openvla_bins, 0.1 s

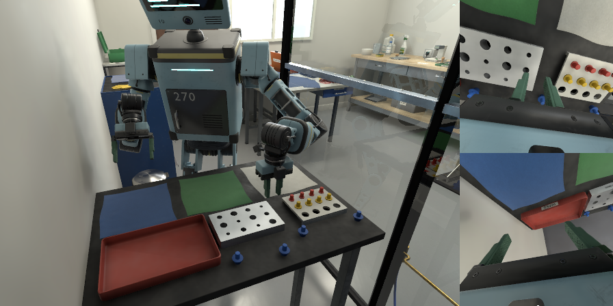R -335 16 934, 13 96 -25, 98 -9 16, 110. L 144 132 902, 2 89 45, 93 -18 31, 31. Base. Camera 629, -2 -89 -45

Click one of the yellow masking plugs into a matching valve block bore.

128 128 128 128 128 128 255 142 129 133 128 128 128 72 128 128 128
